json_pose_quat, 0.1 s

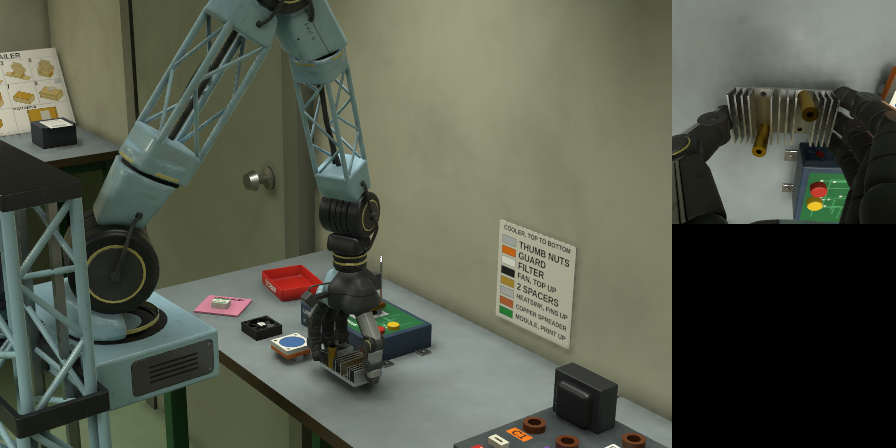R 496 -38 48, 0 0 -100, 6 100 0, 104, tips 0 -66 176, 30 61 178, 0 61 178, -30 61 178. Camera -611 -1433 896, 58 75 -32, 79 -61 0
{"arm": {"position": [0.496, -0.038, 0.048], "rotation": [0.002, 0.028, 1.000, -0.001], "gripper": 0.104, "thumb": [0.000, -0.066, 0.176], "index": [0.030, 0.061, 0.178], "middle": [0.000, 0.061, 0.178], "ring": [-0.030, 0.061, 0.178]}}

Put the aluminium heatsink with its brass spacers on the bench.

{"arm": {"position": [0.496, -0.038, 0.036], "gripper": 0.089, "thumb": [0.000, -0.040, 0.175], "index": [0.030, 0.044, 0.178], "middle": [0.000, 0.047, 0.178], "ring": [-0.030, 0.046, 0.178]}}
